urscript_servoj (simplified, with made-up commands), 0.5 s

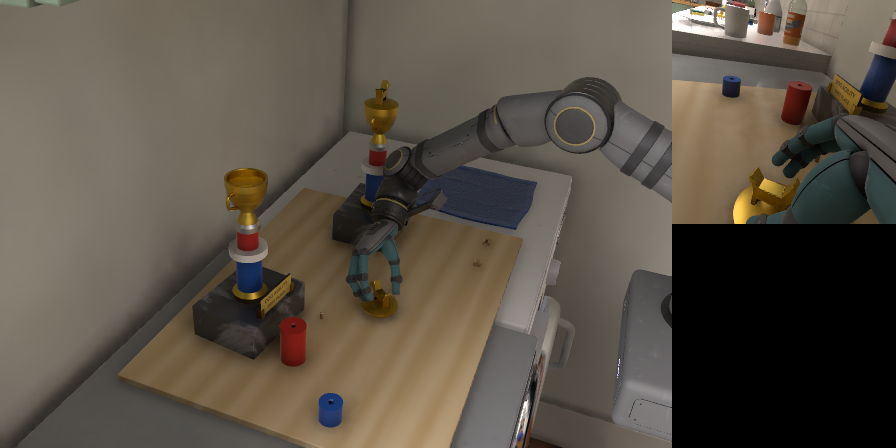R joints 8 61 -3 68 60 76 -83, 537 80 47, -40 42 -81, 58 81 12, 43, tips 12 12 105, 20 67 106, 5 67 105. Torso joints 579. Base. Camera 281 936 702, 31 -80 -52, -92 -39 4
servoj([0.1448, 1.0661, -0.0512, 1.1794, 1.0392, 1.3203, -1.4568])
rq_move(119)
set_thumb([0.012, 0.012, 0.105])
set_index([0.020, 0.067, 0.106])
set_middle([0.005, 0.067, 0.105])
set_torso([0.579])
set_base([0.000, 0.000, 0.0000])

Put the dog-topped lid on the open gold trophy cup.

servoj([0.1477, 1.0652, -0.0505, 1.1860, 1.0431, 1.3138, -1.4586])
rq_move(171)
set_thumb([0.013, 0.020, 0.105])
set_index([0.020, 0.058, 0.106])
set_middle([0.005, 0.059, 0.105])
